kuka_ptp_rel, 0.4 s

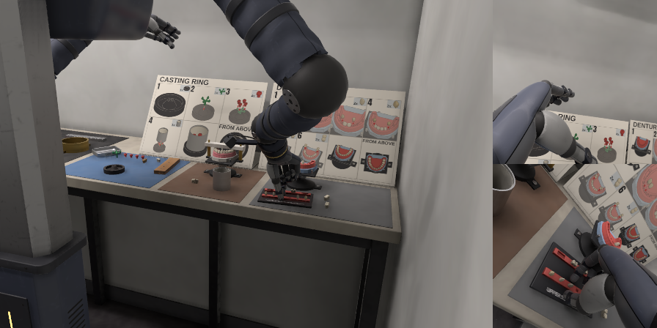R joints -23 44 -19 106 -6 -46 47, 355 -357 22, -1 -19 -98, 100 -5 0, 7, tips 15 31 124, 15 62 125, 7 43 74, -10 41 66, -22 39 59. L joints 17 13 -21 122 16 -57 60, 561 36 395, 39 -74 -55, -92 -26 -29, 96, tips 15 12 123, 21 -106 124, 4 -106 125, -13 -107 122, -28 -104 102. Torso joints 928. Base. Camera -594 -497 410, 92 23 -31, 25 -97 3

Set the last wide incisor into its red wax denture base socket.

R: GRIP(0.1)
R: SET_thumb({thumb_x -0.1, thumb_y 4.6, thumb_z 0.0})
R: SET_index({index_x 1.1, index_y -5.0, index_z 0.0})
